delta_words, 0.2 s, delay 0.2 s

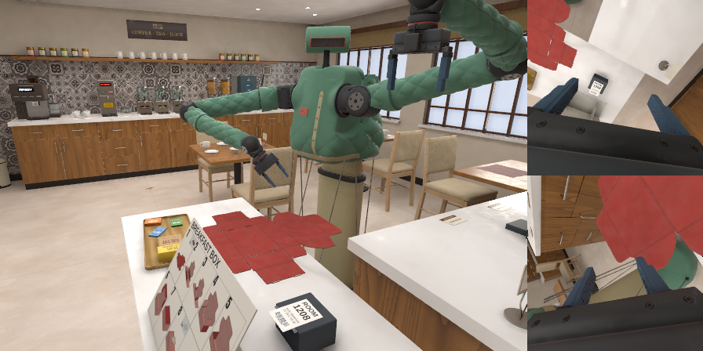R 76 456 1412, 65 73 -22, -75 66 -4, 65. L 361 24 810, 0 100 0, 64 0 -76, 110. Base. Camera 1499, 0 29 96, 100 0 0

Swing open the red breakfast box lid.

R right 35 down 52 away 21 tipaway 5 cw 17 tipright 5 open 1 L right 0 tipaway 0 B500500500
